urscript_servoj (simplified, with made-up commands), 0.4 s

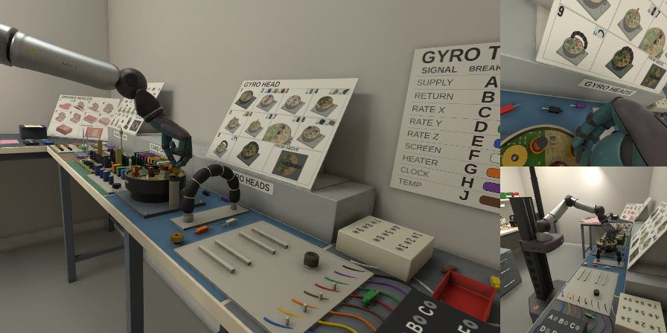R joints -67 60 -79 97 50 42 19, 590 84 907, 0 1 -100, 80 -61 -1, 0, tips 15 43 122, 23 51 123, 6 53 123, -9 40 63, -21 39 56. Torso joints 602. Base. Camera 165 -587 1081, 72 66 -21, 68 -73 7
servoj([-1.1636, 1.0461, -1.3853, 1.6995, 0.8674, 0.7275, 0.3294])
rq_move(255)
set_thumb([0.015, 0.043, 0.122])
set_index([0.023, 0.051, 0.123])
set_middle([0.006, 0.053, 0.123])
set_ring([-0.009, 0.040, 0.063])
set_little([-0.021, 0.039, 0.056])
set_torso([0.602])
set_base([0.000, 0.000, 0.0000])

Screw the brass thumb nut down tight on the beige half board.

servoj([-0.9998, 1.3685, -1.5744, 1.2604, 0.7486, 1.5069, 1.3683])
rq_move(235)
set_thumb([0.015, 0.036, 0.125])
set_index([0.024, 0.060, 0.127])
set_middle([0.006, 0.057, 0.126])
set_ring([-0.010, 0.040, 0.066])
set_little([-0.021, 0.039, 0.060])
set_base([0.000, 0.000, 0.0001])
